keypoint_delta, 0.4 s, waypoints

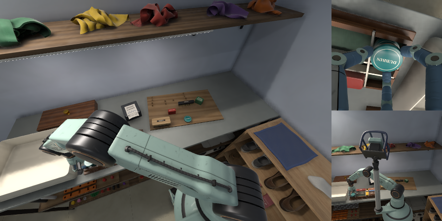R -428 701 179, -1 100 0, -100 -1 -5, 51, tips 0 -34 146, 29 17 146, -29 17 146. Base. Head -19 53. Camera 765, 0 80 61, 100 0 0

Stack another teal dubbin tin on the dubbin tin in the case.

R499503500487499499517500501t500511497i485492494m514491495 B500500500
